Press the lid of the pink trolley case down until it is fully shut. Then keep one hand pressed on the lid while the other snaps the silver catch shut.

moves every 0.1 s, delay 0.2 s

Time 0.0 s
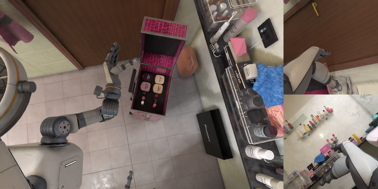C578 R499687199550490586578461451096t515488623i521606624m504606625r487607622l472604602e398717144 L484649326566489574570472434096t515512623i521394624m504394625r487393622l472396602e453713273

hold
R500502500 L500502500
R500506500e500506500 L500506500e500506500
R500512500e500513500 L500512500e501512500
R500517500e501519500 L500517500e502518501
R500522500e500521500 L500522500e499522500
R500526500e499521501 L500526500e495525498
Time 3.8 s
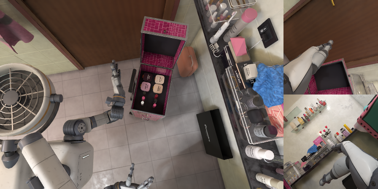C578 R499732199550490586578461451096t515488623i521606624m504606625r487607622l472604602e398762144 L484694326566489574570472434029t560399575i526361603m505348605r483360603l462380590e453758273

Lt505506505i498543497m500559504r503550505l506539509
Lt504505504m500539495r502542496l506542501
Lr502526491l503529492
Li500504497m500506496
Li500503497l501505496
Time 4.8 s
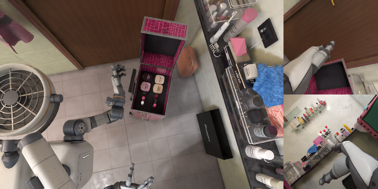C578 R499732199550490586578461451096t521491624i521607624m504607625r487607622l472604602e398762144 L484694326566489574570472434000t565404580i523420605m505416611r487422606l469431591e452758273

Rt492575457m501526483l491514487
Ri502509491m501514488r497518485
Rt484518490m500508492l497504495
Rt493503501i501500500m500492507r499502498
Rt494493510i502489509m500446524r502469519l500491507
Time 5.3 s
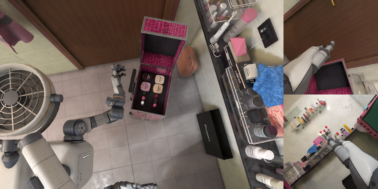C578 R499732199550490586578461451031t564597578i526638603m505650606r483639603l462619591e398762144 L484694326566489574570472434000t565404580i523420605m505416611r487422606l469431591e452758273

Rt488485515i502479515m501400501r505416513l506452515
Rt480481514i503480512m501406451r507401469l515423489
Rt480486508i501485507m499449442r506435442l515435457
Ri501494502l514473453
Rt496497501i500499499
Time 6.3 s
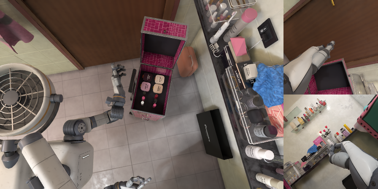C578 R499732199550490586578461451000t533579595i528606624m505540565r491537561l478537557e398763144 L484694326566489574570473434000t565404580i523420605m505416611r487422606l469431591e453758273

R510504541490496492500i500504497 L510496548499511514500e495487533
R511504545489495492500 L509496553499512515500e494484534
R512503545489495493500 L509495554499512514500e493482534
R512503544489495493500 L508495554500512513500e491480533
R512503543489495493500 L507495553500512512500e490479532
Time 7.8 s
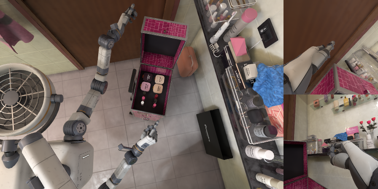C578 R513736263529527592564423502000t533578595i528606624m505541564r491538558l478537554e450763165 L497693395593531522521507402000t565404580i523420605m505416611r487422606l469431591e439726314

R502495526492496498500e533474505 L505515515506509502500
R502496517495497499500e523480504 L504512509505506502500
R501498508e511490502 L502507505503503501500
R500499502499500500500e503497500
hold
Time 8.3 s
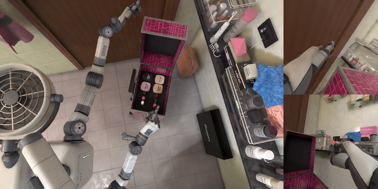C578 R514734279522540589559422520000t533578595i528606624m505541564r491538558l478537554e467751170 L501701405594534506500518402000t565404580i523420605m505416611r487422606l469431591e436714318

R500500500
R500499500500499500500 L502501499
R499495502499496501500e515486493 L508503495501503501500
R498492504497493502500e526473490 L516506492502506502500
R499491509494492502500 L522509488502508503500
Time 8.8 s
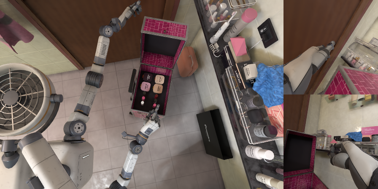C578 R514734280522541589558422522000t533578595i528606624m505541564r491538558l478537554e468750170 L502701405594535506499519402000t565404580i523420605m505416611r487422606l469431591e436714318

R498490515493492501500 L522509485502508503500
R497491520493493500500 L516508483503508503500
R496492523493495498500e516463516 L508504481504510503500
R495492525493497497500 L500499480505513504500
R494493526493498497500 L495492476507516505500
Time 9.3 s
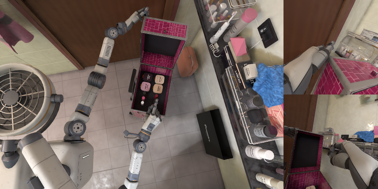C578 R512730286509550586556426537000t533578595i528606624m505541564r491538558l478537554e481733170 L511705398592539495485523404000t565404580i523420605m505416611r487422606l469431591e440714317

R493493527493498497500 L493487465508517505500
R492493525494498497500 L492487456508516505500
R491494523494498498500 L490490451509516504500
R491495520495499498500 L490493451509515503500i500502500
R493495515496499498500 L490496451509514503500i500503500
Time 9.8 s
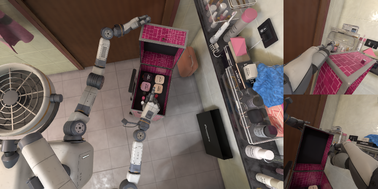C578 R509727300507560579550429550000t533578595i528606624m505541564r491538558l478537554e484716183 L508702381584549477458532415000t565404580i523418605m505416611r487422606l469431591e436719317

R494496511497500499500 L491499451510514503500
R494498504497504501500 L491503452510514502500
R493501498496508503500 L491506453510513501500i501501500
R492505493497509504500e501505496 L492510452511512501500
R492511488498509504500e502516491 L493513454511512501500i500499500
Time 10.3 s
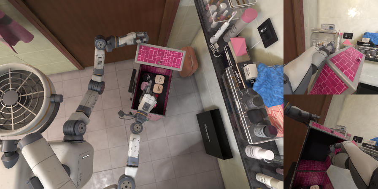C578 R505725307509566574549432555000t533578595i528606624m505541564r491538558l478537554e482707190 L502700355574558466437543436000t565404580i523420605m505416611r487422606l469431591e435732313

R491521479499508504500 L493516455510511500500
R490529472499508503500 L493519456510510499500
R490537469500508504500 L493523456511510499500
R490540471501507504500i501505497 L494525459511509500500
R491543474502506504500i502506496 L495528461510508500500
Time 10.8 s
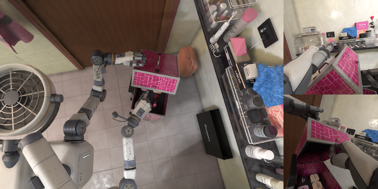C578 R500734298516570570562438548000t533578595i528605624m505541564r491538558l478537554e484716184 L497709329567565465426554459000t565404580i523420605m505416611r487422606l469431591e434746303

R491546477502506503500i502506495e481547481 L495531463510508499500
R492550480502506503500i502507495e474549483 L495534464510507499500
R493551483503505504500i501505495 L496535466510506499500
R495550487505505504500i501505496 L497537470509506499500
R496549490505505504500i501502497e471531493 L497538473509505500500
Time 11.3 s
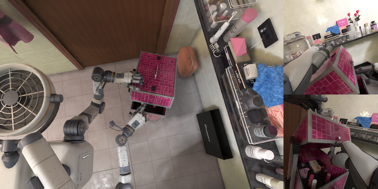C578 R495758284520569570572441537000t533578595i529607622m505541564r491538558l478537554e476740173 L493725308563572471423561482000t565404580i523420605m505416611r487422606l469431591e430760286

R496543494506504504500i501503498e474523498 L498534479510504500500
R496535496507503504500i501506498e477518500 L499529484510504500500
R496525497507503504500i501505499 L499523488509504500500
R497517497507502503500i501505498 L500518492508503500500
R497509494505501502500i502503499 L501513495508502500500
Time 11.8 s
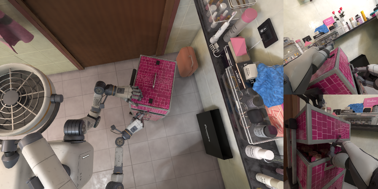C578 R492782280520563575579445525000t533578595i528609619m505541564r491538558l478537554e461756170 L492744295562576479422563499000t565404580i523420605m505416611r487422606l469431591e421768266

R498503491 L501510496507501500500
R498501490i502503500 L500509496
R498502489499499499500i502503500 L499510496
R496506486 L499512495
R494511483499499499500i501500501 L499513495e489500492
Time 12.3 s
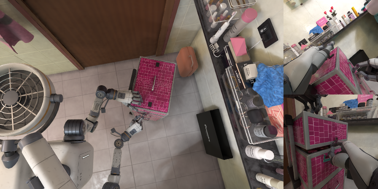C578 R491787276519558579582447519000t533578595i528609620m505541564r491538558l478537554e456759167 L492751292561578487423562510000t565404580i523420605m505416611r487422606l469431591e417769260

R491517482i499498502 L499513495e486500494
R489521484500498500500 L499512495e487499495
R488525490500498500500 L500509496500501500500e490498496
R488526496499499499500 L499507497e491498498
R490521503499499499500 Le494499499
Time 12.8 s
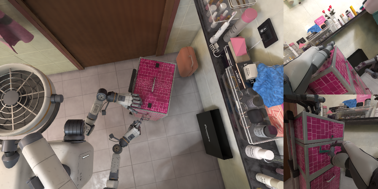C578 R487794268518559579581446522000t533578595i529611621m505541564r491538558l478537554e453762159 L491758290561578487422562510000t565404580i523420605m505416611r487422606l469431591e412769255

R494514506 Lm501502500r500501500
R498507505 Lr500502500
Lm501503501
Lm500504501r500503500
hold
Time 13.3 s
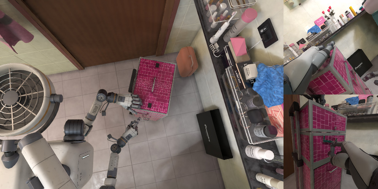C578 R482803268518560578580445524000t533578595i529610622m505541564r491538558l478537554e450763162 L491759289562577488423563510000t565404580i523420605m505414611r487420605l469431591e409769255

R500500502500499500500 L500505499
R501501508500498501500 L500506499m501504501e496499501
R502501515500498501500 L500508499m501505501r500503501e493499502
R502500516500498501500 L500510499r501504501e491499503
R502497513 L500511499e492498503
R502492508 Lm500506501e495499502
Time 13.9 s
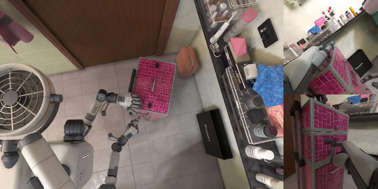C578 R483803272515560579580446525000t533578595i529610622m505541564r491538558l478537554e451762166 L491759289563577488424564510000t565404580i523420605m505414611r486420605l469431591e408768255

R501487504499501499500
R500485502499502498500 Lm500507501r501505500
R500485501499503497500
R502484501499504497500i501502499e501499499
R504484501499504497500 Lm500508500r500505500
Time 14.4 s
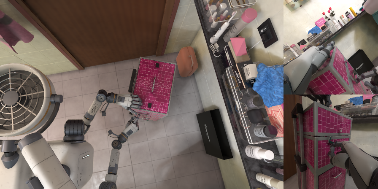C578 R483798276516560578580445525000t533578595i528609622m505541564r491538558l478537554e451762168 L491759289564576488424565511000t565404580i523420605m505414611r487420606l469431591e406768256

R506484501499504496500 Lr500505500
R508484500499505496500i501502499 Lr500506501
R511486499499505497500 Lm501508501
R512488499499504497500i500502499
R512491499499503498500 Lm501509500
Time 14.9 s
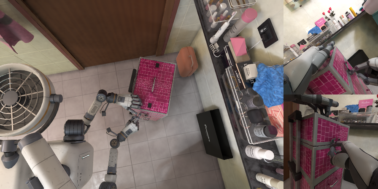C578 R486790276526560576578440520000t533578595i529609622m505541564r491538558l478537554e451762168 L491759289564576488425565511000t565404580i523420605m505414611r487421605l469431591e406768256

R512493499499502499500
R513496498 Le495499502
R515498497 L499511500r500505500
R516500497i498507497 L498511500e490498505
R516501497499502500500i498508497 L498512500e489497505
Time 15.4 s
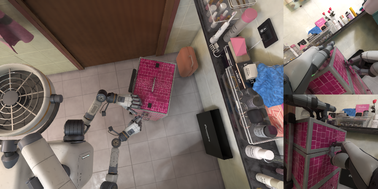C578 R492785275532560574576438518000t533578595i530605623m505541564r491538558l478537554e453761168 L491759289564576489425565511000t565404580i523420605m505415611r487421606l469431591e405768256

R514502498i495510497
R512503498i494516496 Lr501506499
Ri493519495
Ri492522494 Lr501507498
R509503498i491521494 L499511500
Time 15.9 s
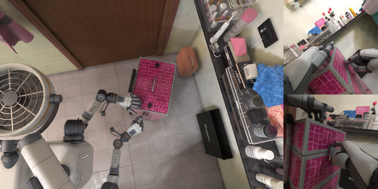C578 R494784275532559574574436519000t533578595i533596624m505541564r491538558l478537554e454760167 L491759289564576488425565511000t565404580i523420605m505416611r487421607l469431591e402767258

R501503498i490522493 L499510500m499508500e495499503
R495503497i490522493 L499507500e492497507
R495502490499506504500i492521492 L499500500r500506499e489495513
R498502483499508504500i492518491 L499492500m500508500e487493519
R500503477499510504500i493517491e493504488 L499482500e485490527
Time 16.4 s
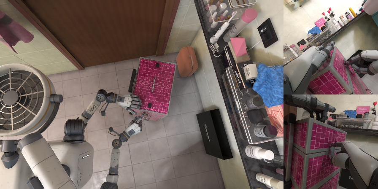C578 R491784275532560574575436519000t533578595i529606623m505541564r491538558l478537554e453761167 L490759289563577488424564511000t565404580i523420605m505416611r487422605l469431591e401766260

R494504478499509504500i503496502e491504489 L500472500m500499500r500496501e487487533
R495504478498509504500i505488506e489504490 L500470500m500494500r500495501e496490529
R497505480498508503500i506487506e490504491 L500472500m500494500r500495501
R498504484499507502500i503493503 L500477500m500496500
R498503490500505501500 L500485500m500498500
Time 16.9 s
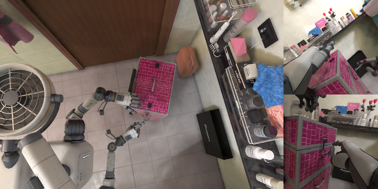C578 R490786263539564566581442509000t533578595i526617619m505541564r491538558l478537554e449764161 L490748289561578487422562511000t565404580i523420605m505420611r487424605l469431591e395761274

R499502495 L500492500
hold
hold
hold
hold
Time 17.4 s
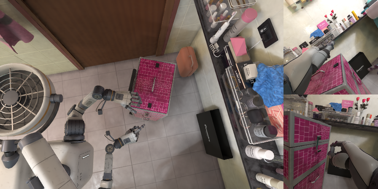C578 R489787258543565563582443503000t533578595i529610621m505541564r491538558l478537554e446765159 L490740289561578487423562510000t565404580i523420605m505416611r487422606l469431591e397760279

hold
hold
hold
hold
hold
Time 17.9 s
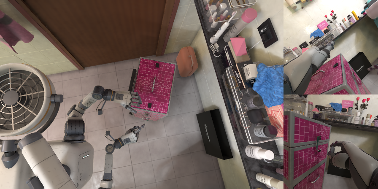C578 R489787258543565563582443503000t533578595i529610622m505541564r491538558l478537554e446765159 L490740289561578487423562510000t565404580i523420605m505416611r487422606l469431591e397760279

hold
hold
hold
hold
hold
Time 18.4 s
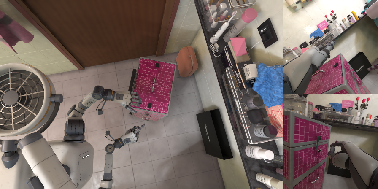C578 R489787258543565563582443503000t533578595i529610622m505541564r491538558l478537554e446765159 L490740289561578487423562510000t565404580i523420605m505416611r487422606l469431591e397760279

done
